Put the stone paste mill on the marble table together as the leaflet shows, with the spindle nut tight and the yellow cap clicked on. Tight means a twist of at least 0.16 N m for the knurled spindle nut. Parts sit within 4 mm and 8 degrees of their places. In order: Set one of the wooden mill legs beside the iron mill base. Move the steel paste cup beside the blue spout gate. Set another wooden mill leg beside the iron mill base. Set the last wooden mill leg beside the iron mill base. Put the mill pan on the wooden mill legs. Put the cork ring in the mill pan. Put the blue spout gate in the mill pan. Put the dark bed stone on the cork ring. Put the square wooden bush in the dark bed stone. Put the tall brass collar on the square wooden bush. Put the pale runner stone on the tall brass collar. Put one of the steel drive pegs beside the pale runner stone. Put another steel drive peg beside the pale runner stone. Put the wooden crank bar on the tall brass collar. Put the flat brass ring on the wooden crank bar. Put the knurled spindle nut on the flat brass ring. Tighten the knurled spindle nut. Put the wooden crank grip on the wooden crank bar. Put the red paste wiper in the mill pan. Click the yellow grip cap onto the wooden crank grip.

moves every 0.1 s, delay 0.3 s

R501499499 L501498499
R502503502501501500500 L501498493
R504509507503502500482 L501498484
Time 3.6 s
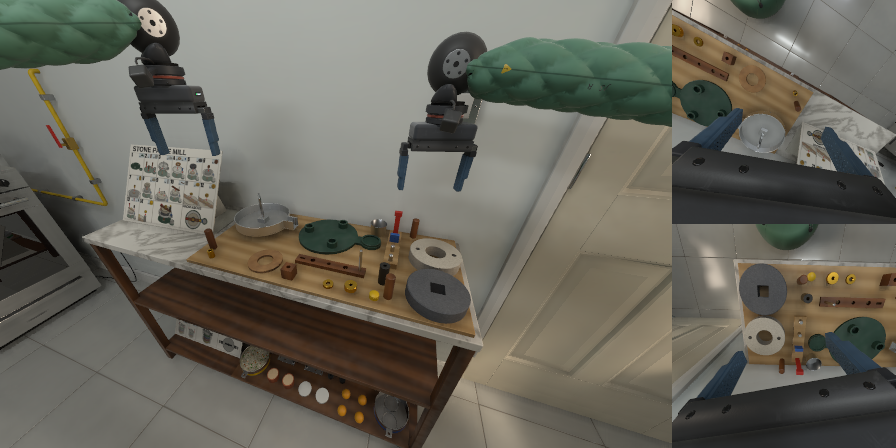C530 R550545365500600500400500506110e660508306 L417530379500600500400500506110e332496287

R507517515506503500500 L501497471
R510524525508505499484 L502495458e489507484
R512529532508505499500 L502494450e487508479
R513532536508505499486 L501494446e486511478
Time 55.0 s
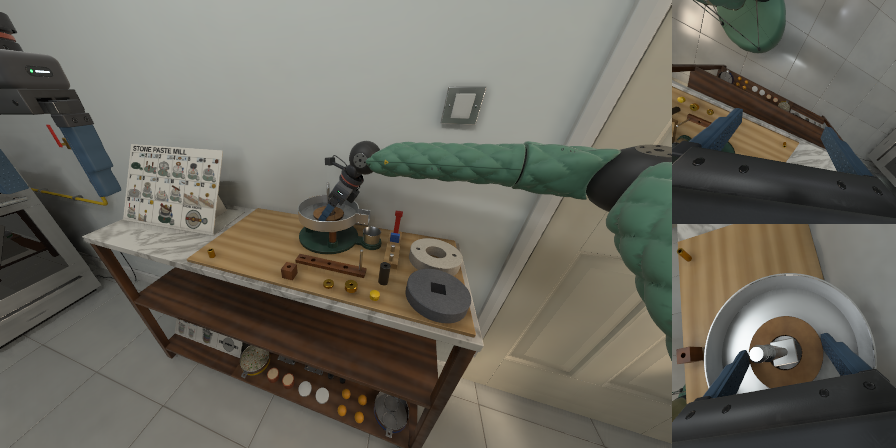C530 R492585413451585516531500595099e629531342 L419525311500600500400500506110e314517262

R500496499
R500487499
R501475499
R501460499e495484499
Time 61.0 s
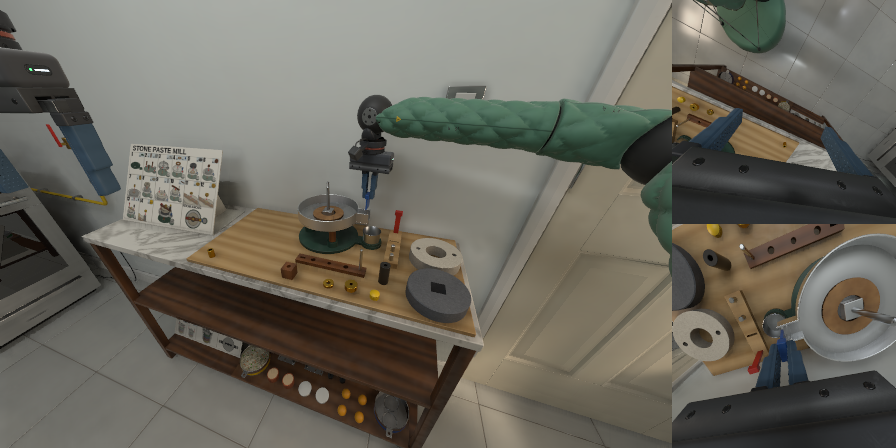C530 R523567403500600500407500537011e631517336 L419525311500600500400500506110e314517262

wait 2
R500500499
R500502500501500500500
R501504500
R501504499
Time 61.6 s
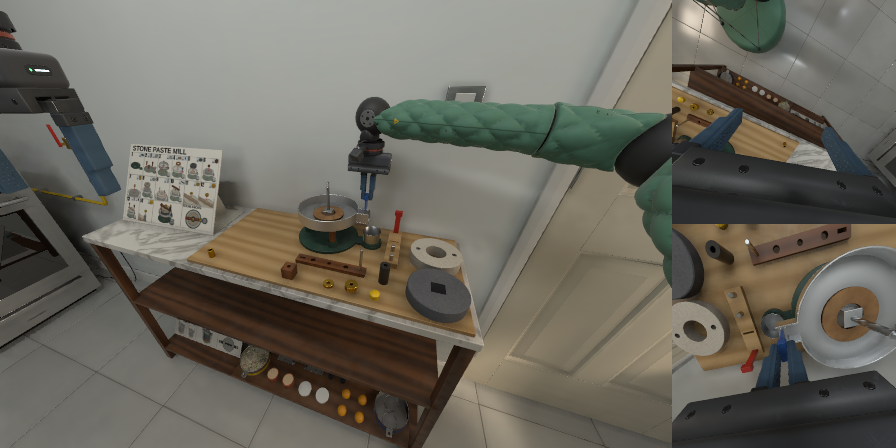C530 R522568403500600500405500531011e630518337 L419525311500600500400500506110e314517262

R501504499
R501504499
R501504499
R501504499
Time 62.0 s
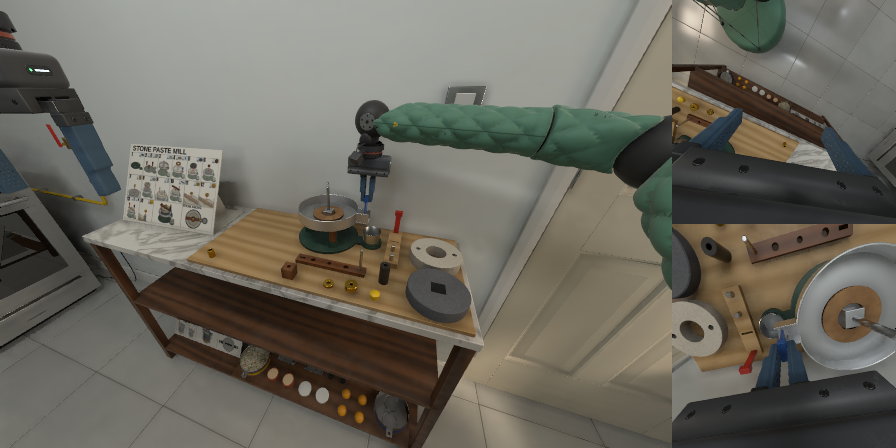C530 R522570403500600500405500531011e630519337 L419525312500600500400500506110e314517262

R501504499
R500504498
R500504498
R501505499
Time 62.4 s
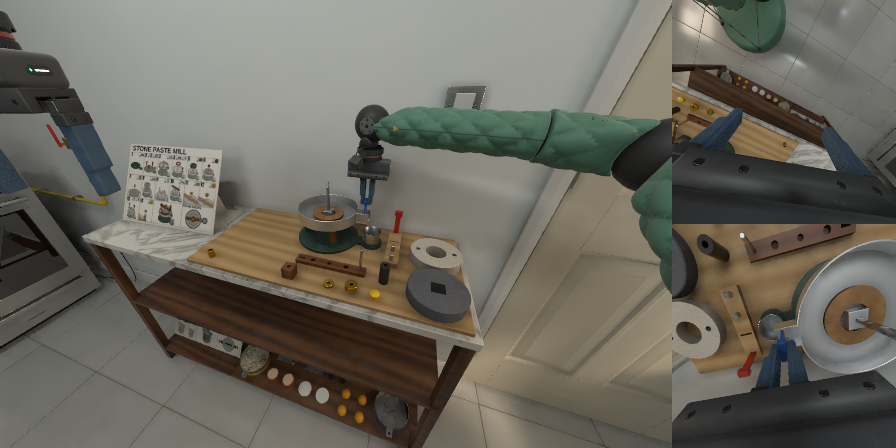C530 R522572403500600500405500531011e630520338 L419525311500600500400500506110e314517262

R501505499
R501504499
R501503499
R501503499
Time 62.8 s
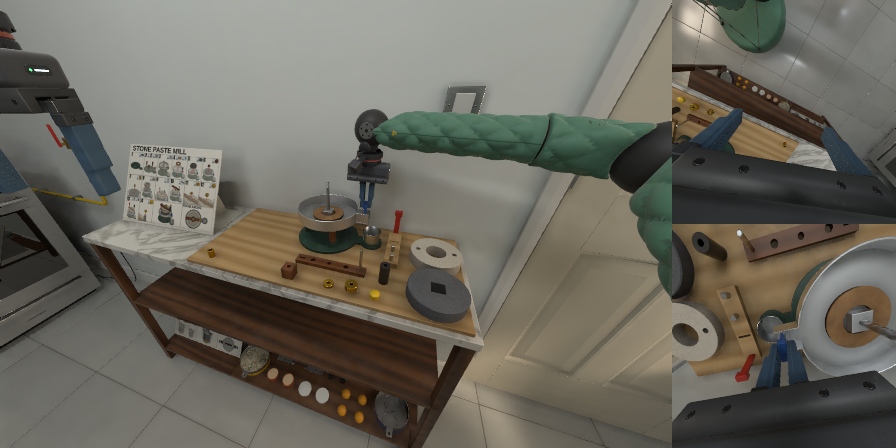C530 R522575403500600500405500531011e631522338 L419525311500600500400500506110e314517262

R501503499
R501502499
hold
hold
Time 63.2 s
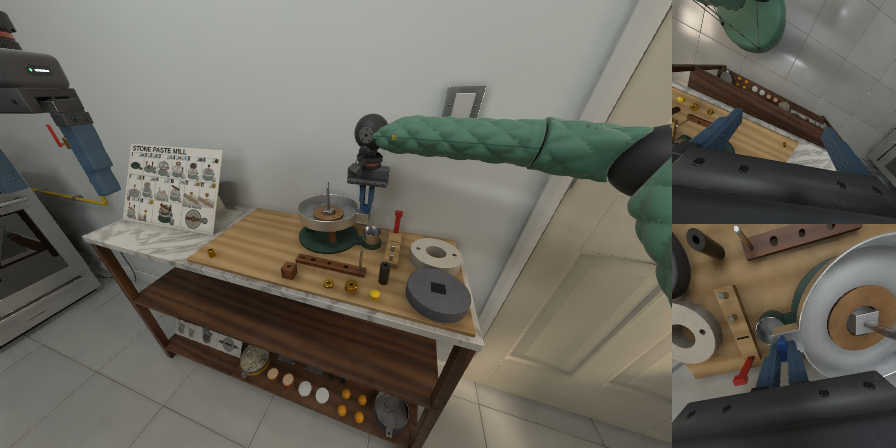C530 R522577403500600500405500531011e631523338 L419525311500600500400500506110e314517262

R501499499500500500513
hold
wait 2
R501496499
R501489498
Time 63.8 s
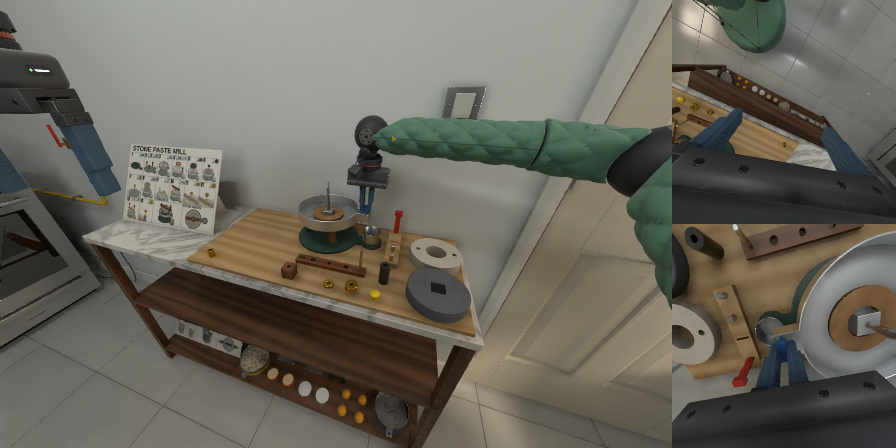C530 R522578403500600500405500531014e631523338 L419525312500600500400500506110e314517262

R502483496
R505480491e501492497
R511482484500500500496e508491492
R518489473
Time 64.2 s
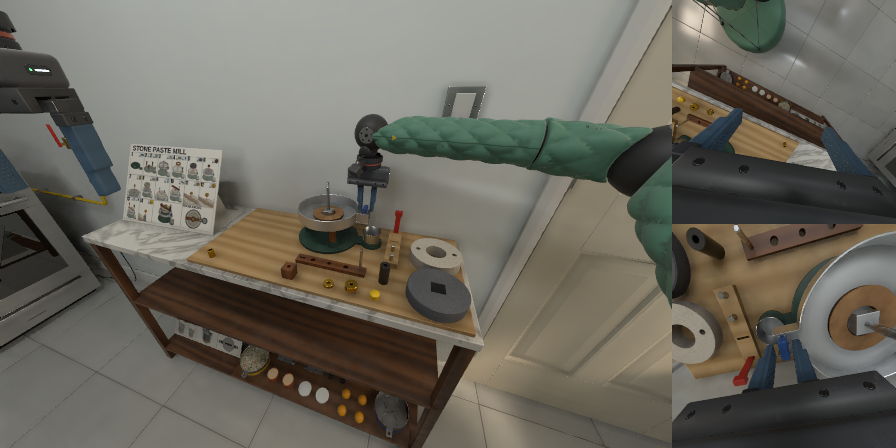C530 R522576403500600500405500531024e631522338 L419525311500600500400500506110e314517262

R524497464500500500496
R527505459
R527510458500500500497e530508478
R527514458e530507476
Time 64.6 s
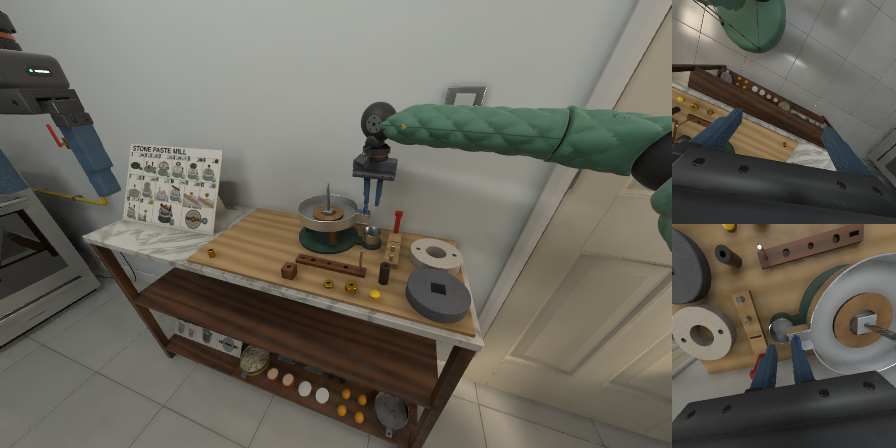C530 R526570396500600500405500531020e636519333 L419525311500600500400500506110e314517262

R527515458499500500497
R527517458
R526517459
R527519459
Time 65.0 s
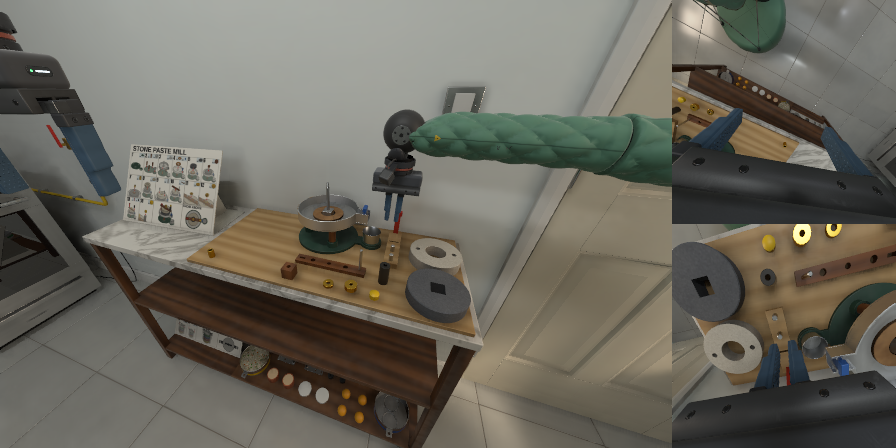C530 R539575376500600501405500531010e655522319 L419525312500600500400500506110e314517262

R527519459e527512470
R525518461
R522516465500501500503
R516512475499501500503
